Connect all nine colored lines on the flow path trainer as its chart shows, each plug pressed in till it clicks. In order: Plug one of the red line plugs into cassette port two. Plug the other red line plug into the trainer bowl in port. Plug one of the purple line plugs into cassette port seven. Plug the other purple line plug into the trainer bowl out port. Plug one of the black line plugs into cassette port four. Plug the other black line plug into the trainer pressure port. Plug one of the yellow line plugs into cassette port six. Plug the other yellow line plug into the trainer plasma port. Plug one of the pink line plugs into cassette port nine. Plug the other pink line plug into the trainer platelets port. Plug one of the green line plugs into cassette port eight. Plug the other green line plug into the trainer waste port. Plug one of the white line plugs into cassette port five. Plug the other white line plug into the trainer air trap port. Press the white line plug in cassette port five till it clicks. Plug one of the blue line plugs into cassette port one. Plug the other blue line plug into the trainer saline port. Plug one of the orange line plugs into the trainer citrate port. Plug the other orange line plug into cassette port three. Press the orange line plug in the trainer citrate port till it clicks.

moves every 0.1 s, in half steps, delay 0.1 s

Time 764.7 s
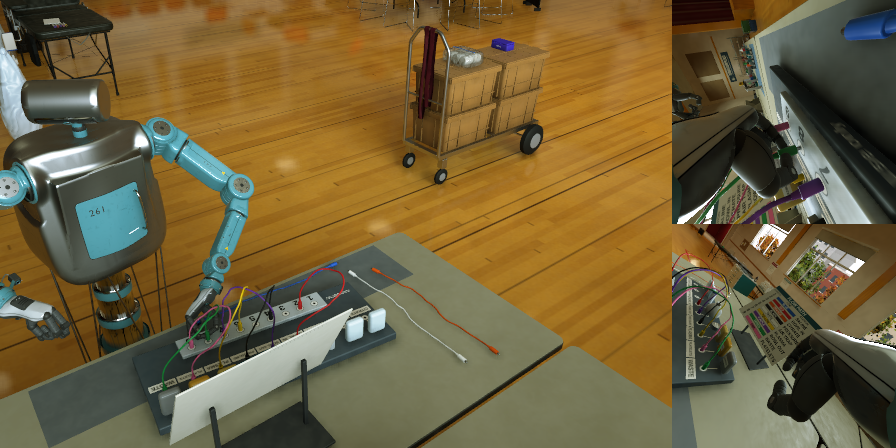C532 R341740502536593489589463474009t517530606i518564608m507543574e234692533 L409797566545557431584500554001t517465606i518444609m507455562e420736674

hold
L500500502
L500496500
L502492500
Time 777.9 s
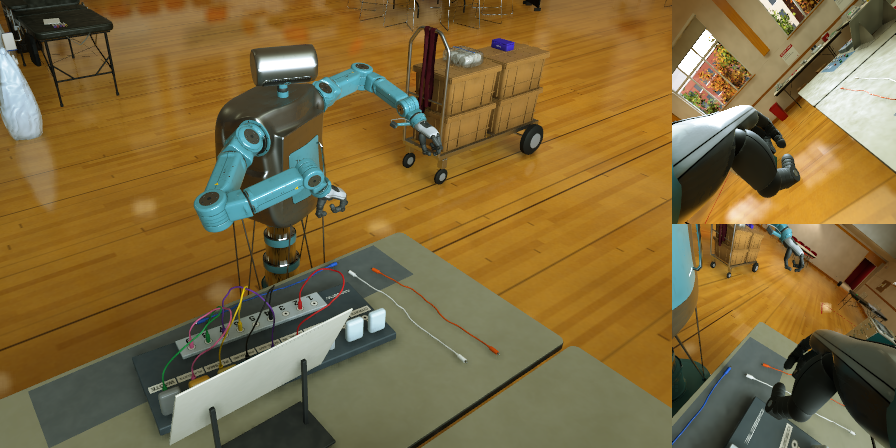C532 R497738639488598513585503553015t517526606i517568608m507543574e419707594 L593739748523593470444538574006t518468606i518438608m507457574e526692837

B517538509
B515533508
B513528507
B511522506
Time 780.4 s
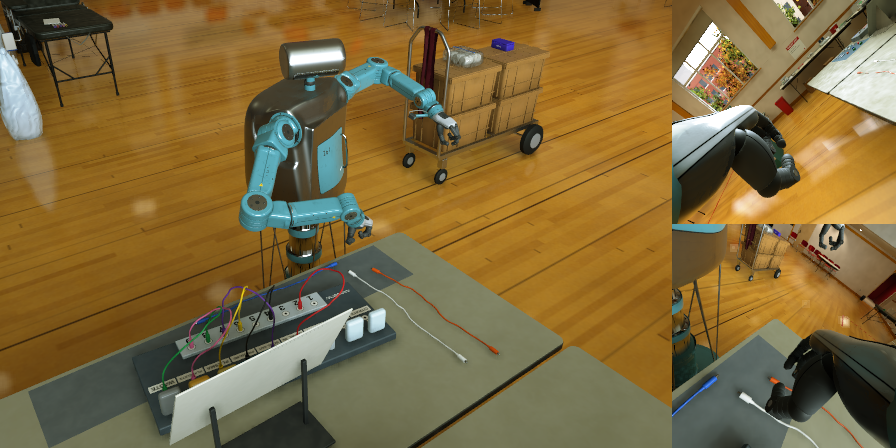C532 R520778659485598511573504568015t517526606i517568608m507543574e444720614 L613739771524593471441538572006t518468606i518438608m507457574e543692857

R500594500
R500574500
R500552500
R500530500
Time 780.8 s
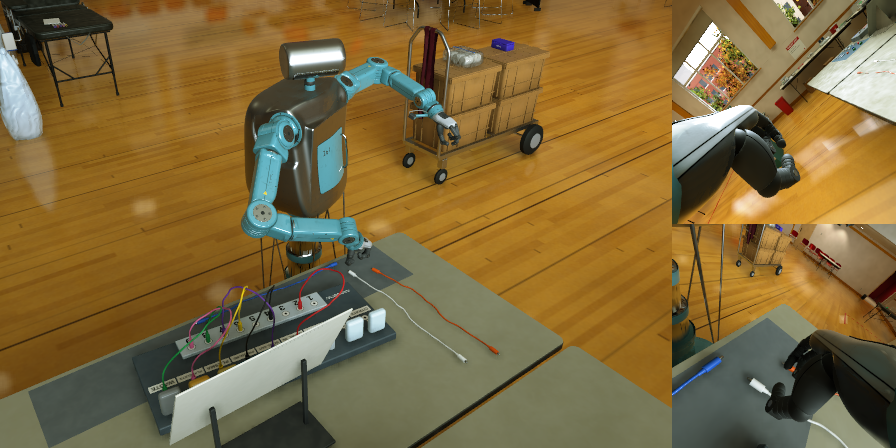C532 R520798659485598511573504568015t517526606i517568608m507543574e445729618 L613739771524593471441538572006t518468606i518438608m507457574e543692857

R500514500
R500506498
hold
hold
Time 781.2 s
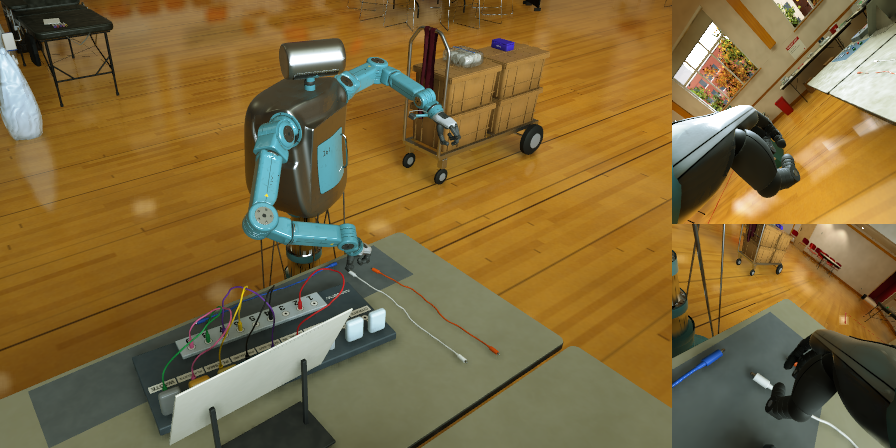C532 R520802659485598510573504568015t517526606i517568608m507543574e445731619 L613739771524593471441538572006t518468606i518438608m507457574e543692857

hold
R496510504500502498500
R493522509
R489534511500504500500
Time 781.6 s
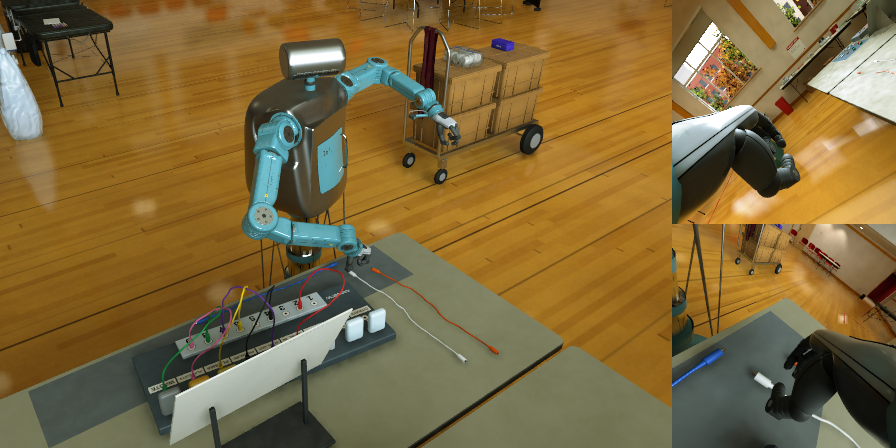C532 R519804659486598510574503567015t517526606i517568608m507543574e445731619 L613739771524593471441538572006t518468606i518438608m507457574e543692857

R489540511500504500500
R490538507
R496532502
R500522500
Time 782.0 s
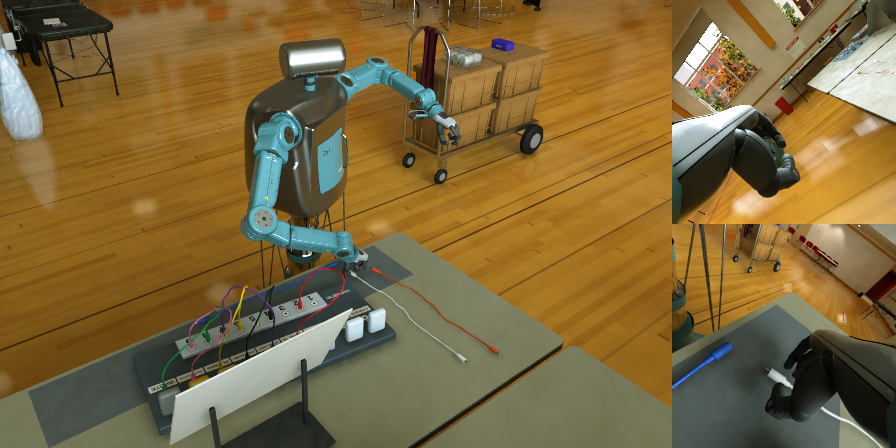C532 R517812661486598511575503566015t517526606i517568608m507543574e444734622 L613739771524593471441538572006t518468606i518438608m507457574e543692857

R500514500
R500506500
hold
Rt500503500i500498500
Rt500505500i500495500
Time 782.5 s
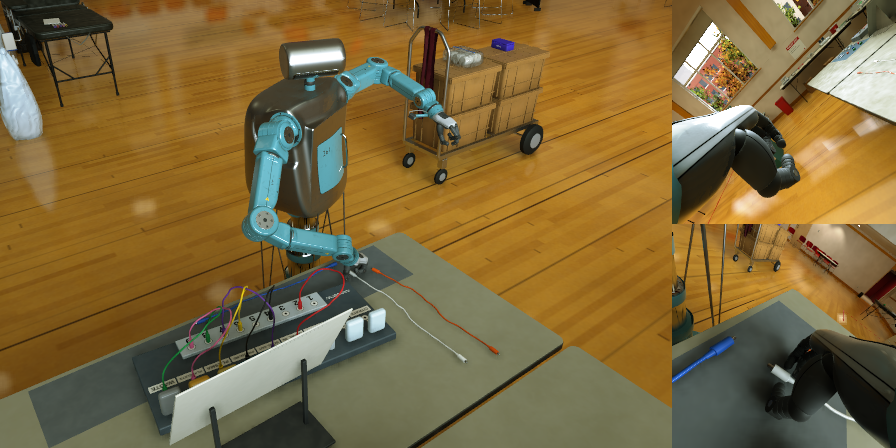C532 R517814661486598511575503566015t517526606i517568607m507543574e445736623 L613739771524593471441538572006t518468606i518438608m507457574e543692857

hold
Ri500495500
Rt500502500i500495500
hold
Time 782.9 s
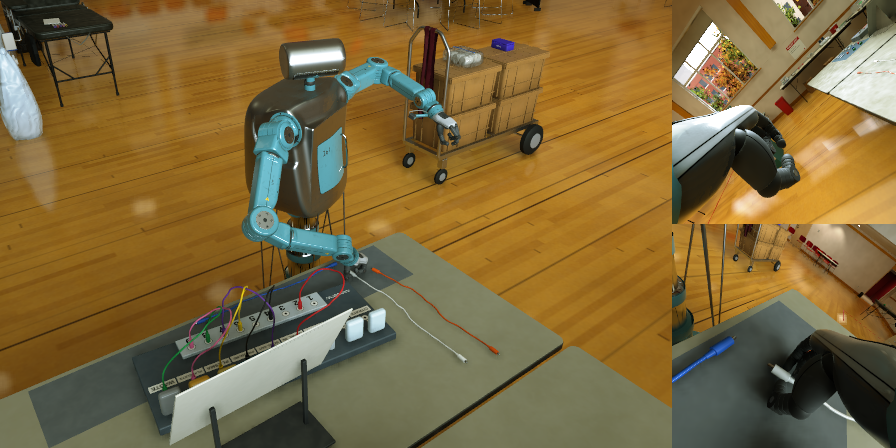C532 R517814661486598511575503566007t517531606i518562607m507543574e445736623 L613739771524593471441538572006t518468606i518438608m507457574e543692857

Rt500502500i500496500
Rt500503500i500496500
Rt500503500i500495500
Rt500500499i500499499
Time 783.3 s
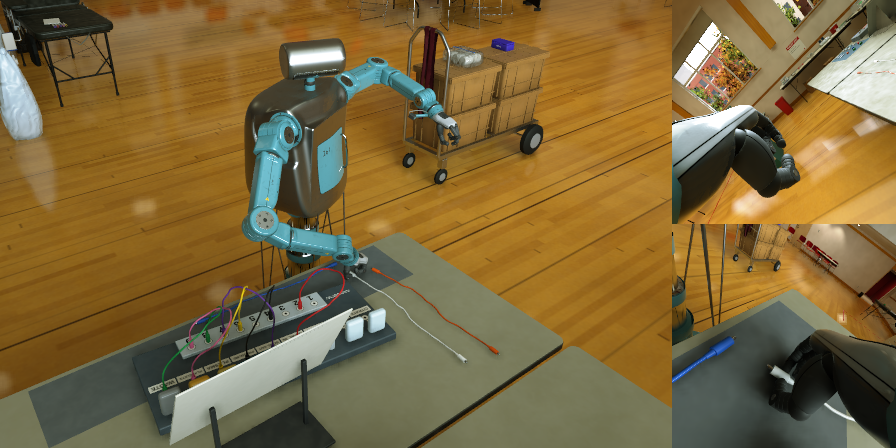C532 R517814661486598511575503566003t517533607i518558608m507543574e445736623 L613739771524593471441538572006t518468606i518438608m507457574e543692857

Rt501502498i501498498m500500498
Rt501505497i501496497m500500497
R500500500502500500500m500500497
R502500500506502506500t501505498i501495498m500500497
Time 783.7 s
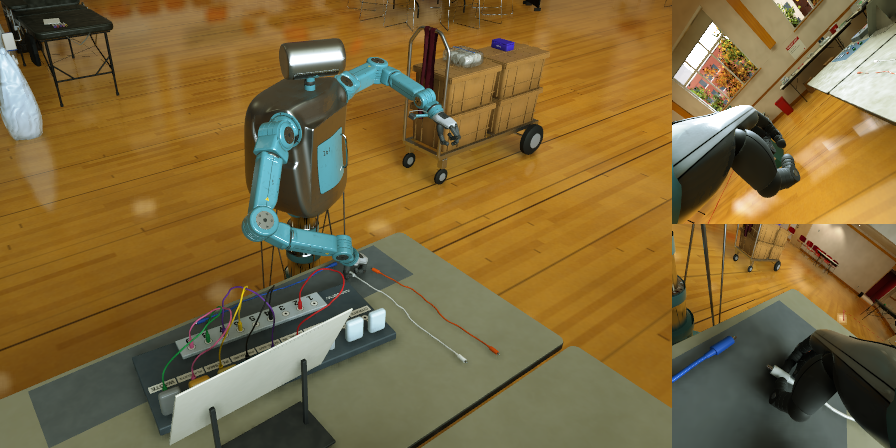C532 R517814661486598511575503566002t518534606i519557607m507544571e445736623 L613739771524593471441538572006t518468606i518438608m507457574e543692857

R502500500513502511500m500500497
R502502500521500519500i501494498m500500497
R500502498528500524500t500505498m500500497
R500502500530502526500
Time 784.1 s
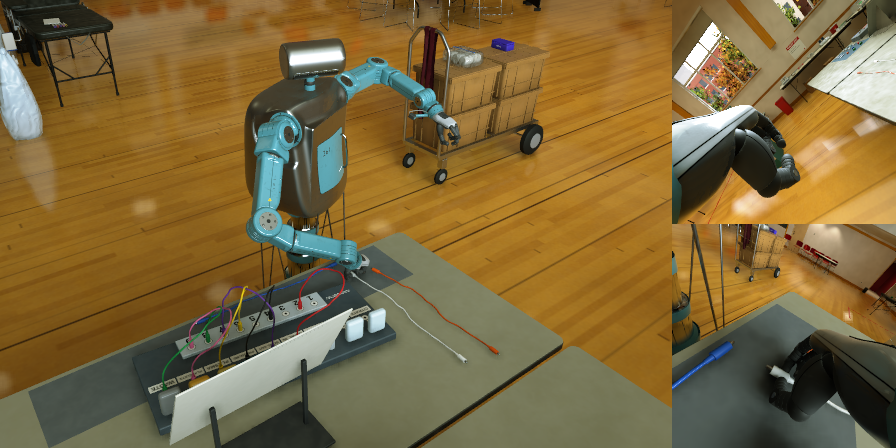C532 R517814661477595522575503566001t518534606i519557607m507544568e448737623 L613739771524593471441538572006t518468606i518438608m507457574e543692857

R500504500530502526500m500500497
R500504500530502526500
R500504500530500528500
R500504500530500528500m500501498
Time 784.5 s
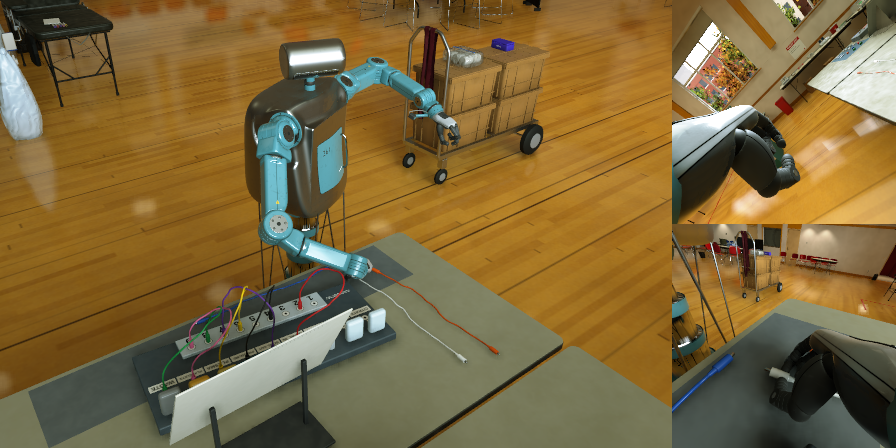C532 R516814662460582542576503565001t518534606i519557607m507544565e455741626 L613739771524593471441538572006t518468606i518438608m507457574e543692857

R500504500528500524500
R498502500517502515500
R498502500506500506500
hold
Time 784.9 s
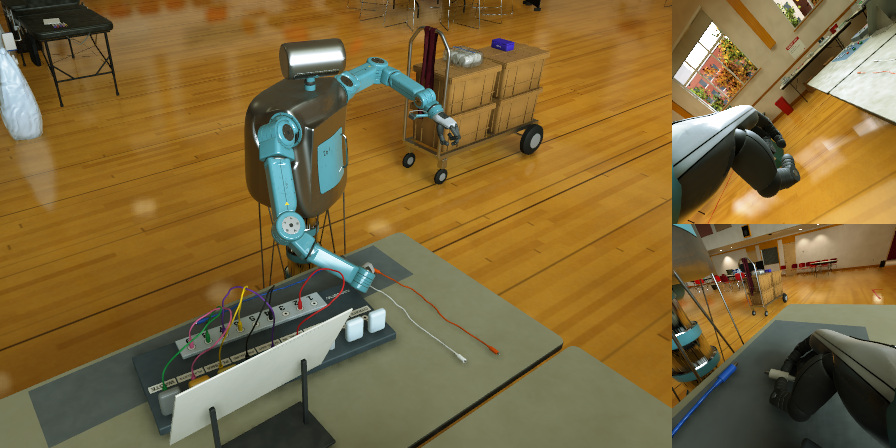C532 R516813662450568554575503566002t518534606i519557608m507545563e465745631 L613739771524593471441537572006t518468606i518438608m507457574e543692857

hold
R500500500t501506497i501493496
R500496500t502511495i502489494m500500501
R500486500t502513493i502487492
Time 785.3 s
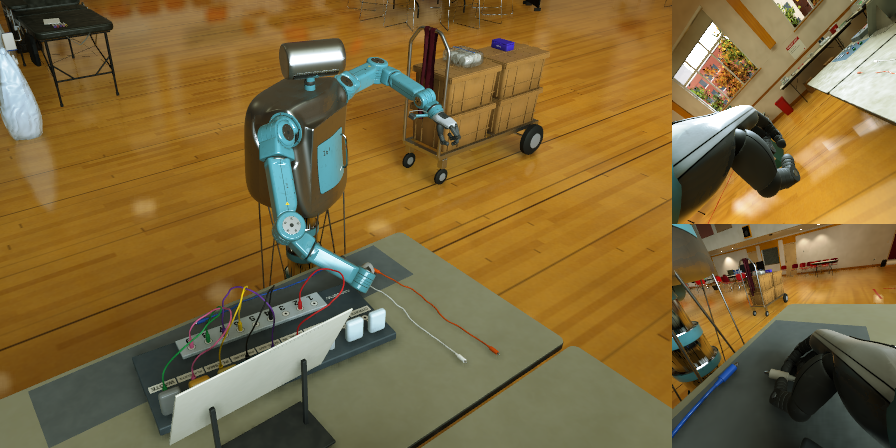C532 R516813662450567554575503566002t518534606i519557608m507545563e465745631 L613739771524593471441538572006t518468606i518438608m507457574e543692857

R498474500t502514493i502486492e489486483
R500454500t502515492m500500499e480476475
R502434502e476472470
R504412504i503487492e472466468
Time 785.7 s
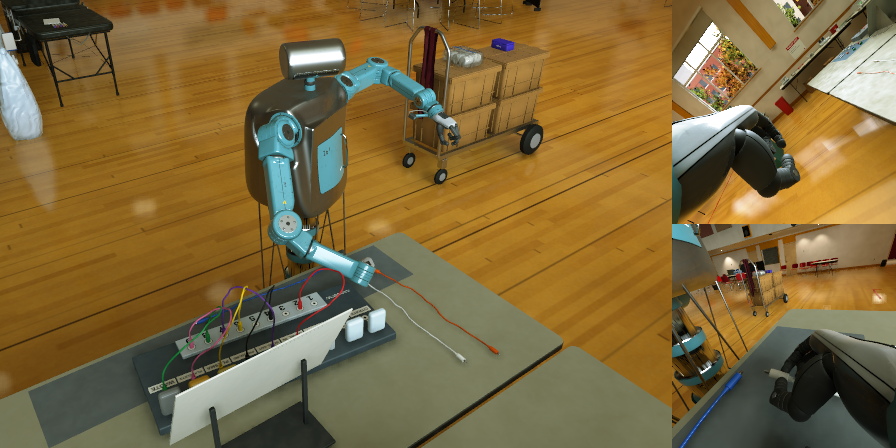C532 R516806662450568554575503566001t517534606i519556608m507545563e463742628 L613739771524593471441538572006t518468606i518438608m507457574e543692857

R509398509e474462468
R515392517502502496500e478460471
R522392525503504492500e482464475
R526394528503508486500
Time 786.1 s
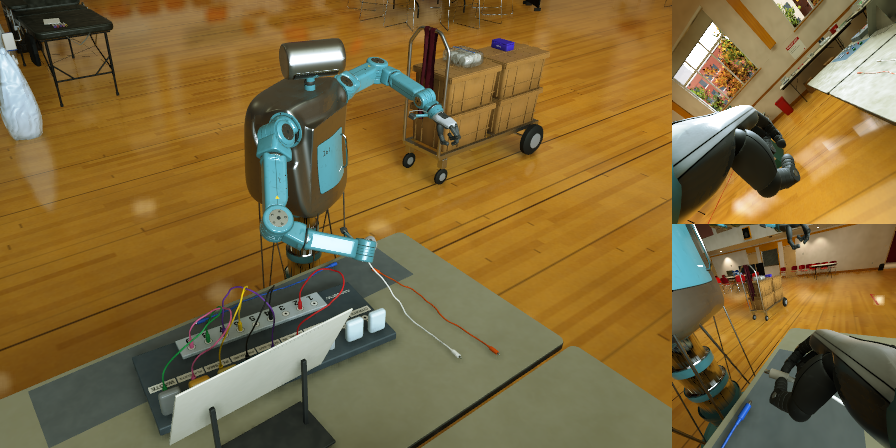C532 R518785665452569554576501565001t517534606i519556608m507545563e457734621 L613739771524593471441538572006t518468606i518438608m507457574e543692857

R530394534503510480500
R531394536502510476500
R530394534502510474500
R530396534502512472500
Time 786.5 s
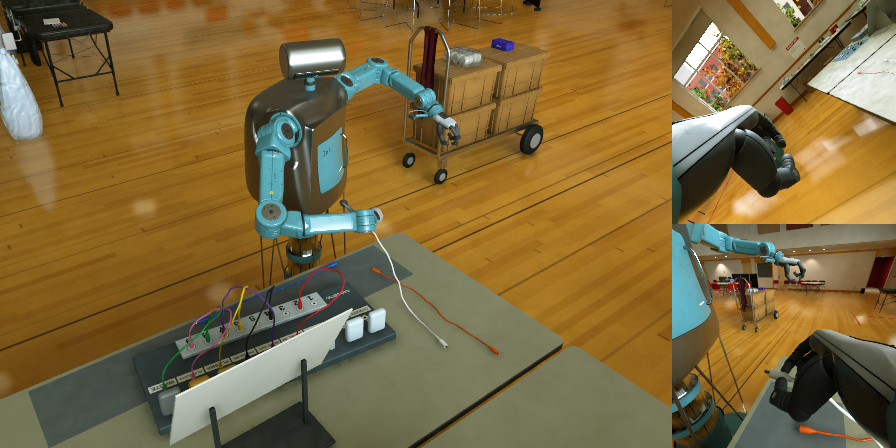C532 R525763672466574558579489560001t517534606i519556608m507545563e454728617 L613739771524593471441538572006t518468606i518438608m507457574e543692857

R533398538502512472500
R537406544504512474500
R545416549504510474500
R554430558502510474500e544502501
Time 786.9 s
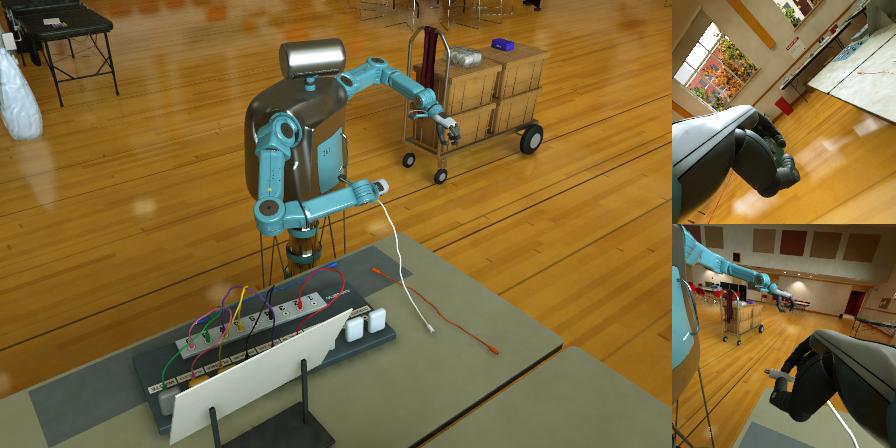C532 R533742681487578561580473553001t517534606i519556608m507545563e454724615 L613739771524593471441538572006t518468606i518438608m507457574e543692857

R561440568502512472500
R565446574502512472500
R567450574502512472500
R569452575502512472500
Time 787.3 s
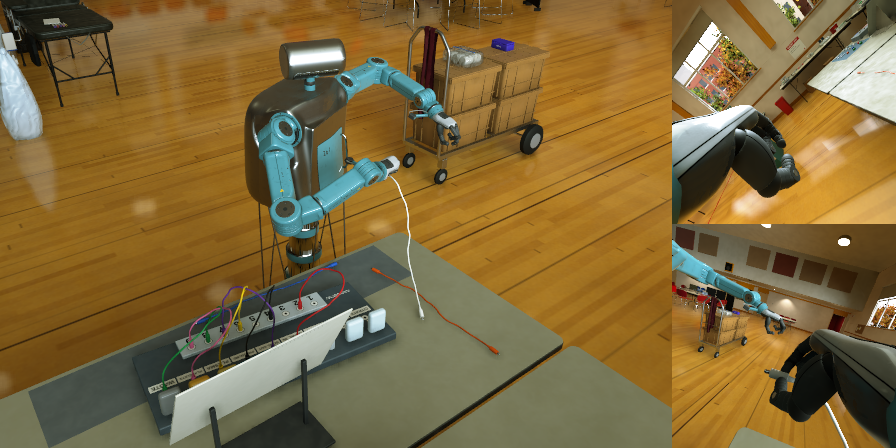C532 R547729695507578562577456547001t518534606i519556608m507545563e466726617 L613739771524593471441537572006t518468606i518438608m507457574e543692857

R569452575502512472500
R569452575502512472500
R569454571502512474500
R564456552502512472500
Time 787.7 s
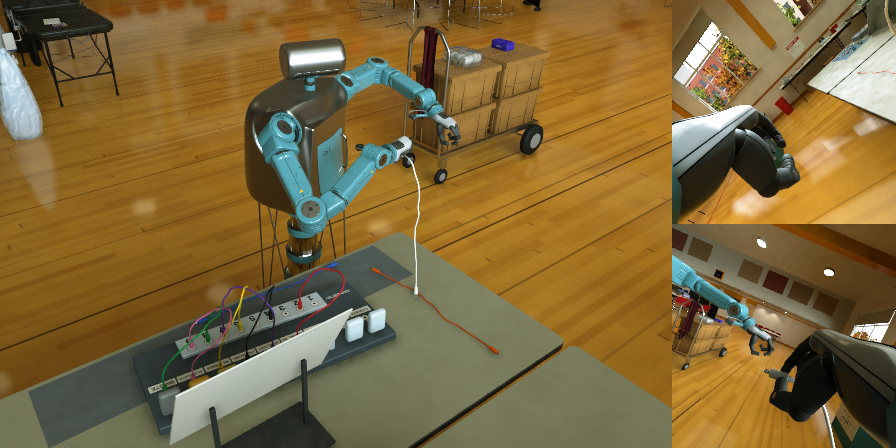C532 R560720709525575562571443541001t518534606i519556608m507545563e483729625 L613739771524593471441537572006t518468606i518438608m507457574e543692857

R556460524500514472500
R541466481500514472500
R530472442500512472500
R520478410502512472500
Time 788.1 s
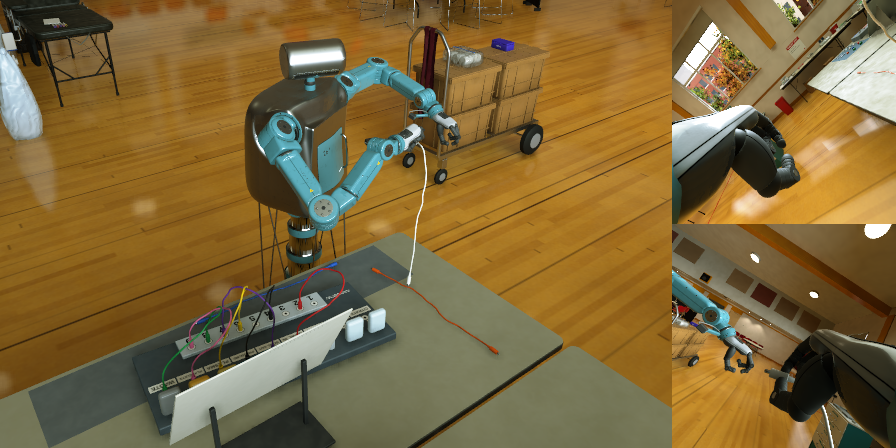C532 R573710713546566559560428534001t518534606i519556608m507545563e493732632 L613739771524593471441538572006t518468606i518438608m507457574e543692857

R515478397502512474500
R513480391502512474500
R514478389500510474500e443458452 L500500500t499503500i499497500
R514478389500510476500e454488475 L497498492502504498500t499509500i499492500
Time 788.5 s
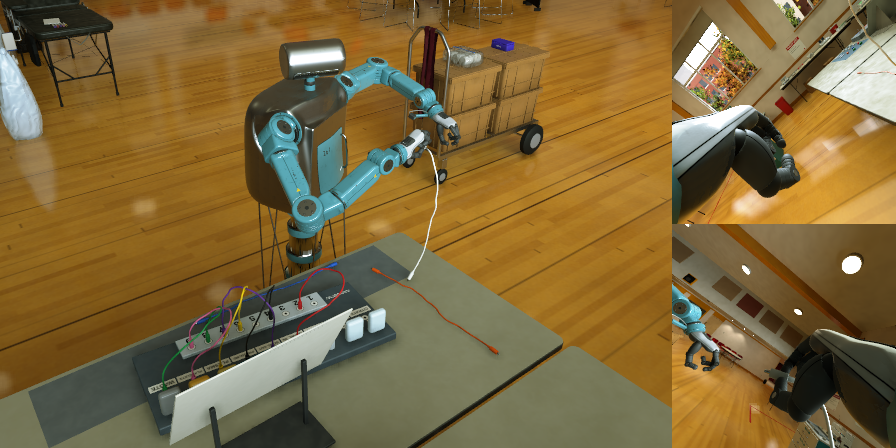C532 R577705691563554556547417528001t518534606i519556608m507545563e481727622 L613739771524593471441538572006t518468606i518438608m507457574e543692857

R515478393500510478500e470526504 L493494482504506496500t498513501i498487500
R514478407501508484500 L488488465505514492500t498511501i498488499
R511470423501504488500 L480482449507520487500t498508500
R506464447500502494500 L475478434509526483500t499504500
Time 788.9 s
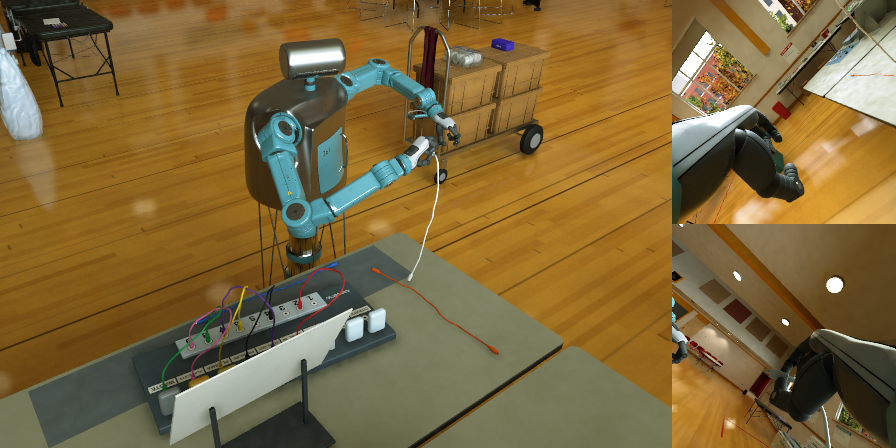C532 R580699670573545552537411525001t518534606i519556608m507545563e475729621 L612737765526592472448538577026t516481607i516424608m507457574e545693856

R504458470 L471474422511530479500t500502499i500499500
R503444486 L468474418510532477500t501500500
R502432496 L468474418510532475500
R500414500 L468472418508530475500
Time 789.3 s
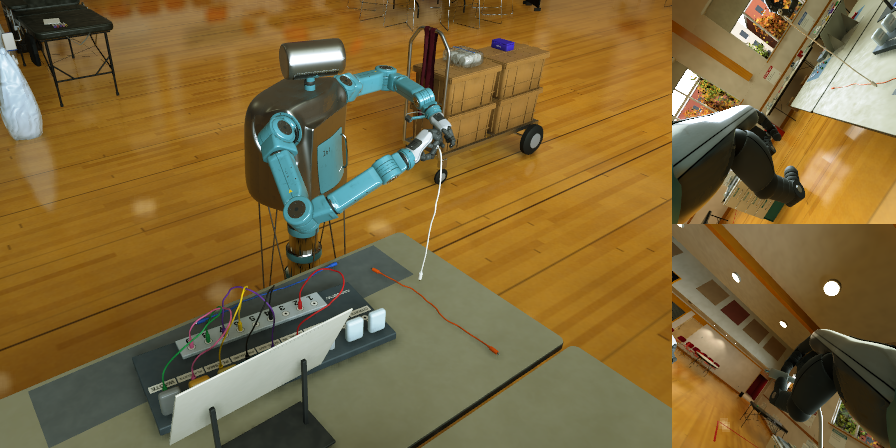C532 R581691664574544551536410525001t518534606i519556608m507545563e477726620 L606733751533590473469538587029t516483607i516422607m507457574e553698851

R498400500e518430477 L468474418508530475500
R498390500e523424480 L468474418508530475500
R500386500e527424488 L466474416506530474500
R500384500e530426496 L466474416506530472500
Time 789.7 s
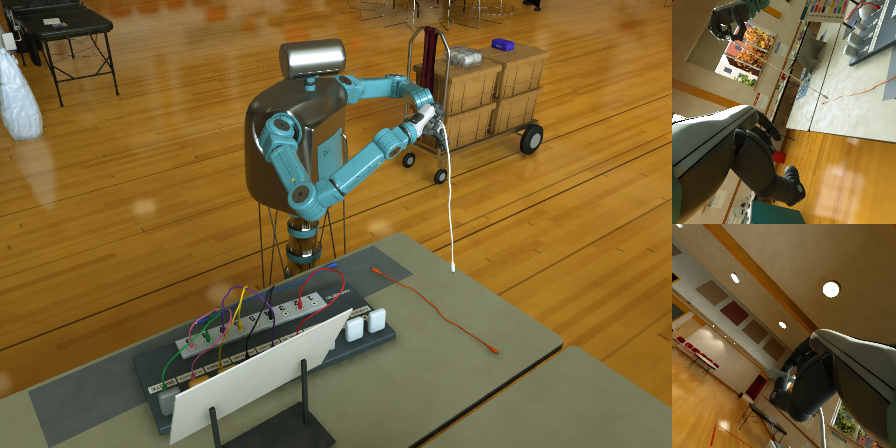C532 R581671664574544551536410525001t518534606i519556608m507545563e481712616 L600727734543585471495535594029t516483607i516422607m507457574e563703840

R498384500e532428502 L466474416504528472500
R498384500e530428506 L466472414504528472500
R500386500e533424512 L466472414504528472500
R500384500e533420518 L466472414502528472500
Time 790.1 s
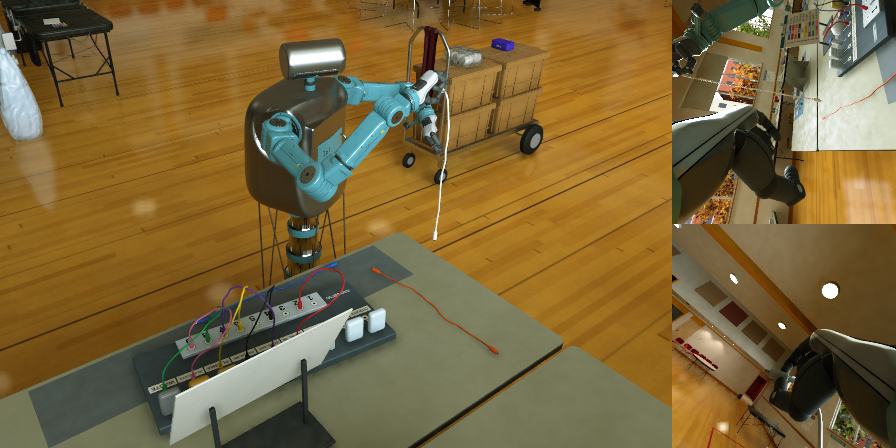C532 R581643664574544551536410525001t518534606i519556608m507545563e488696616 L593720713554576463525528593029t516483607i516422607m507457574e572705825

R500386500e532420522 L466472414502528470500e529490422
R498394500e526426526 L466474412500526470500e525486420
R498408500e520436527 L466472410500526470500
R500434500e511454521 L464472410500526470500
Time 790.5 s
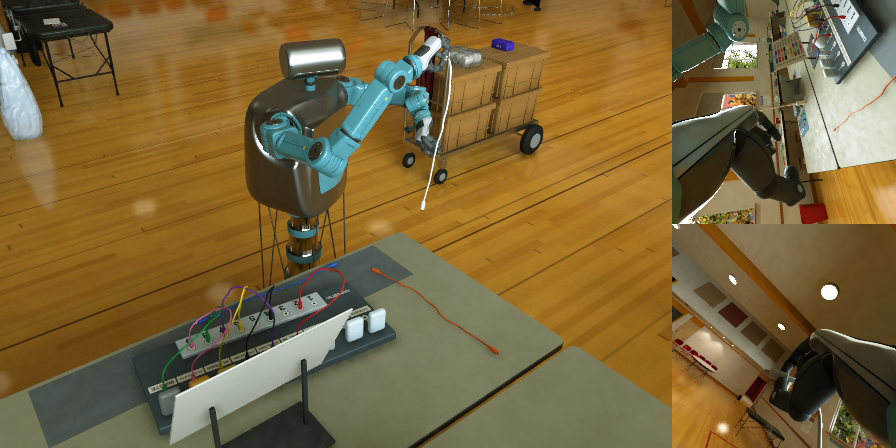C532 R581623664574544551536410525001t518534606i519556608m507545563e495680621 L587715697560565454545520587029t516483607i516422607m507457574e578703808

R500460500 L466470410498526468500
R500480500 L466472414498524470500
L468474420498522472500
L476482438498516478500
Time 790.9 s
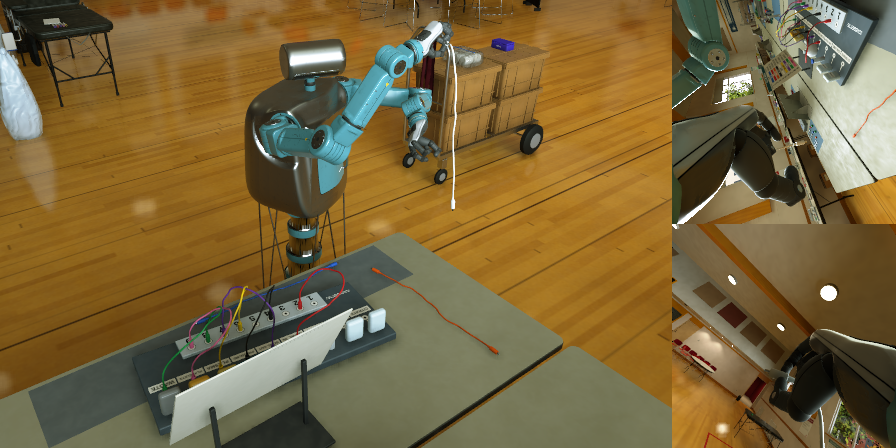C532 R581612664574544551536410525001t518534606i519556608m507545563e497672624 L579708675564550441565506575029t516483607i516422607m507457574e581699791

L483486457497512486500
L493492478497506492500
L497496492
R500500500
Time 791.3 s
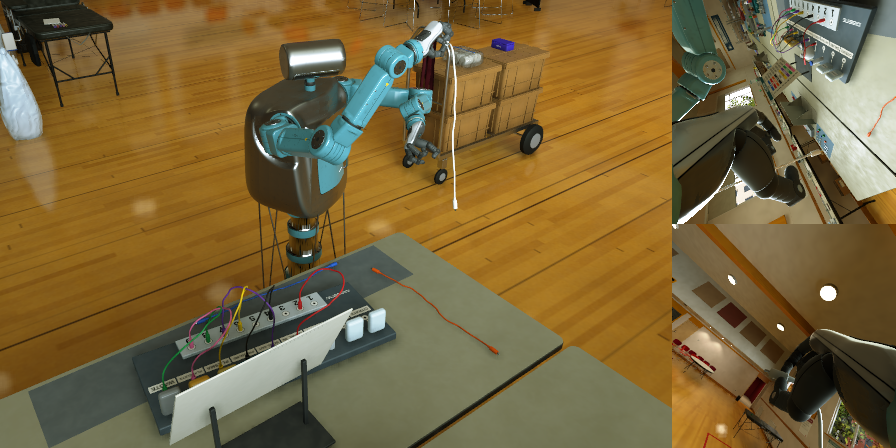C532 R581613664574544551536410525001t518534606i519556608m507545563e497672624 L576705667564543436571500571029t516483607i516422607m507457574e580697782

hold
hold
hold
hold
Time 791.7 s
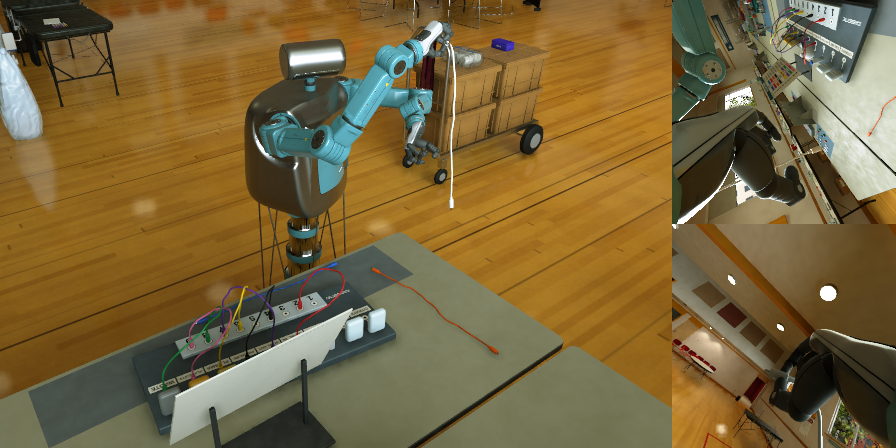C532 R581613664574544551536410525001t518534606i519556608m507545563e497672624 L576705667564543436571500571029t516483607i516422607m507457574e580697781

hold
Rt501514493i503486491
Le495528492
Le489562483
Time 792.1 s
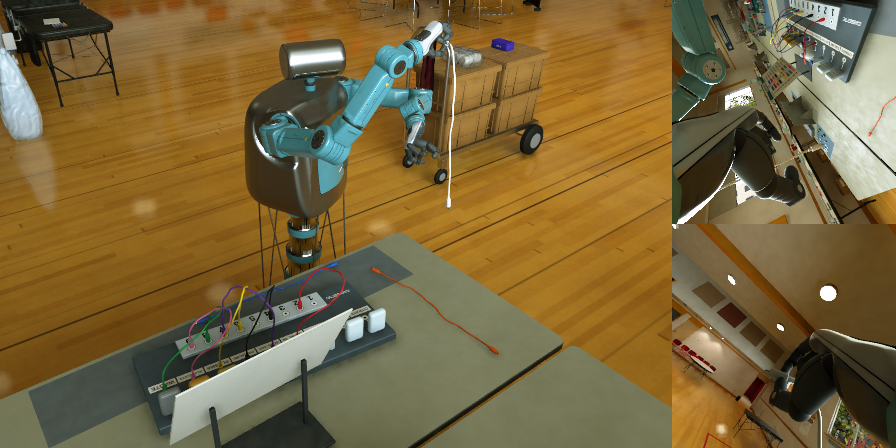C532 R581613664574544551536410525001t518534606i519556608m507545563e497672624 L577705667564543436571500571029t516483607i516422607m507457574e580697781

Le480582473
Le474586468
Le465582462
Le459578457
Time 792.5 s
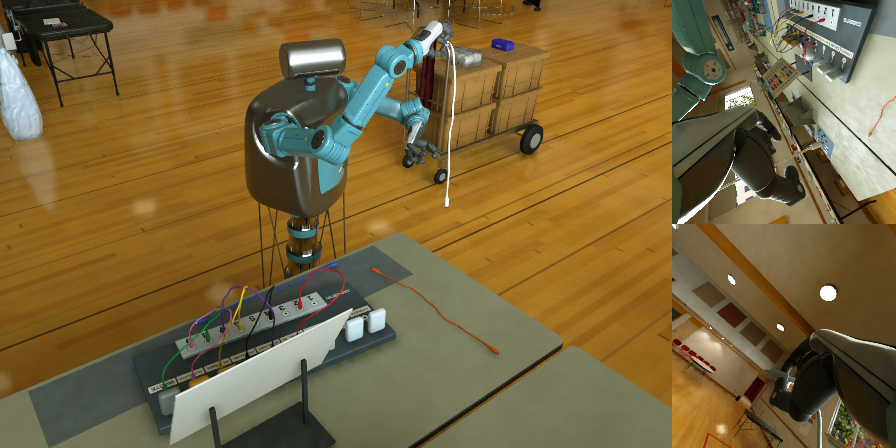C532 R581613664574544551536410525001t517534606i519556608m507545563e497672624 L576705667563543436571500570029t516483607i516422607m507457574e577712777

Le453574453
Le446568448
Le438560444
Le434552440
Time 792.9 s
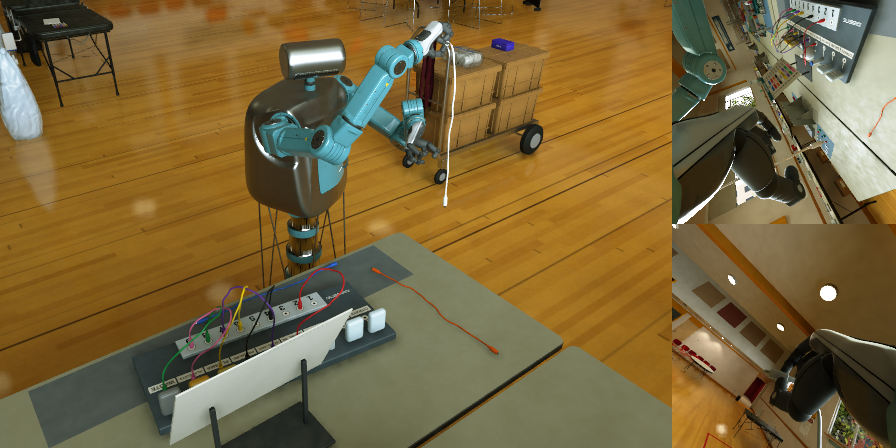C532 R581613664574544551536410525001t517534606i519556608m507545563e497672624 L577705667563543436571500570029t516483607i516422607m507457574e567727767

Le432544441
Le451526459
hold
hold
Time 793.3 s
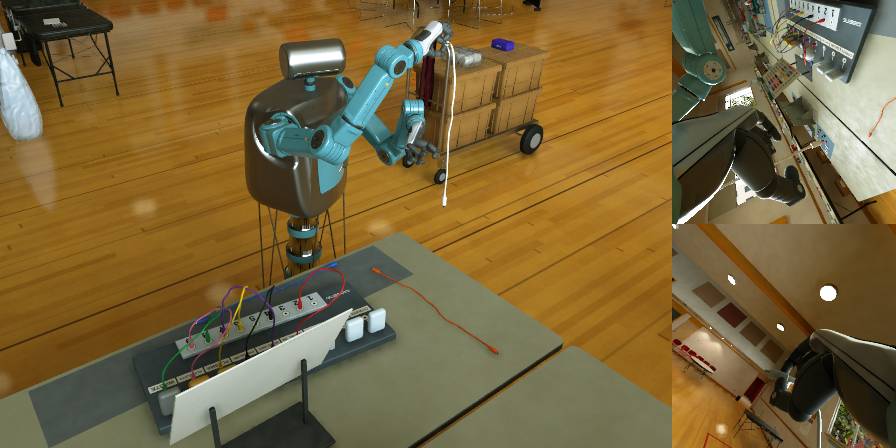C532 R581612664574544551536410525001t517534606i519556608m507545563e497672624 L576705667563543436571500570029t516483607i516422607m507457574e555736756

hold
hold
hold
hold
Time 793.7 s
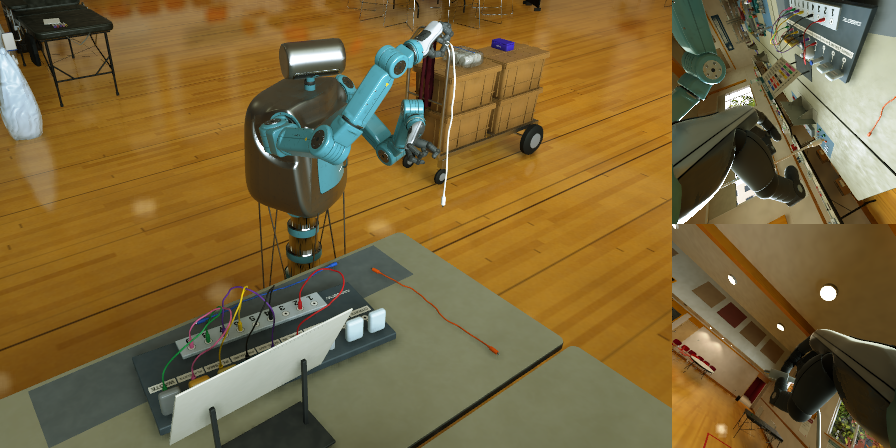C532 R581613664574544551536410525001t517534606i519556608m507545563e497672624 L576705667564543436571500571029t516483607i516422607m507457574e554736756

hold
hold
hold
hold
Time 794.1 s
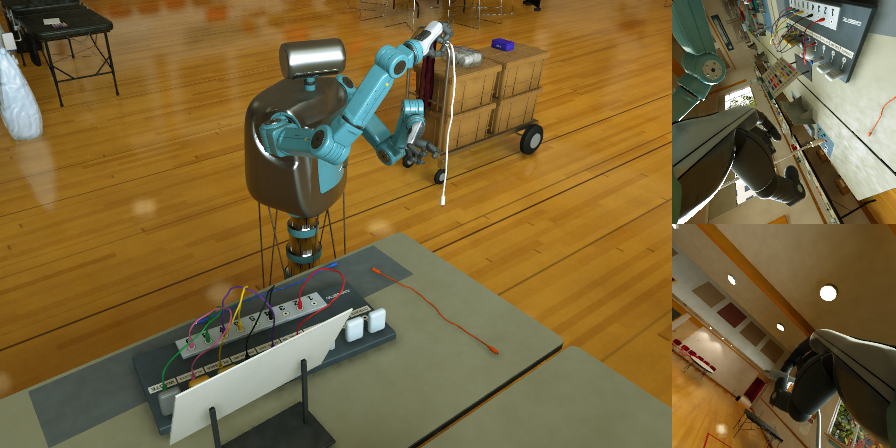C532 R581613664574544551536410525001t517534606i519556608m507545563e497672624 L576705667564543436571500571029t516483607i516422607m507457574e554736756

hold
hold
hold
hold
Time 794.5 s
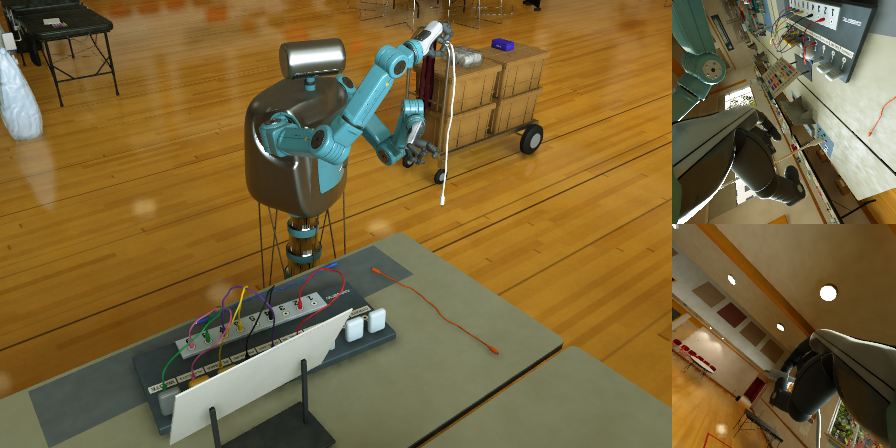C532 R581613664574544551536410525001t517534606i519556608m507545563e497672624 L576705667564543436571500571029t516483607i516422607m507457574e554736756

hold
hold
hold
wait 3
L499508492
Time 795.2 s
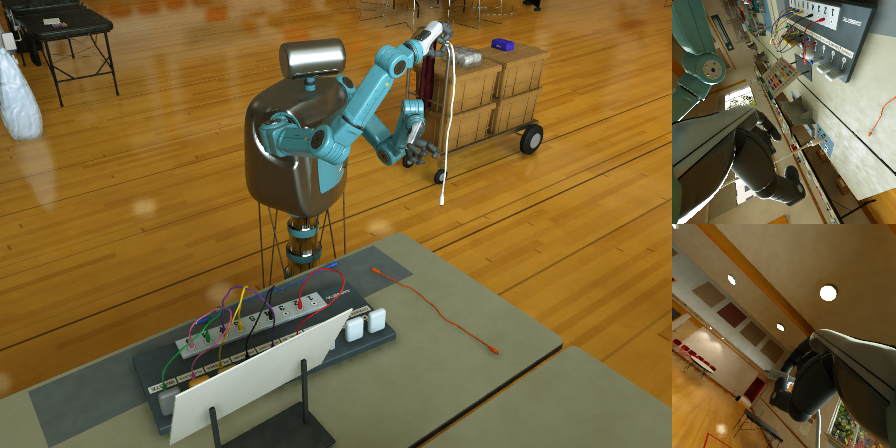C532 R581613664574544551536410525001t517534606i519556608m507545563e497672624 L577705667564543436571500571029t516483607i516422607m507457574e554736756

L501516480e504498504
L499528462e513492507
L500538448e519486509
L500544442e518484505
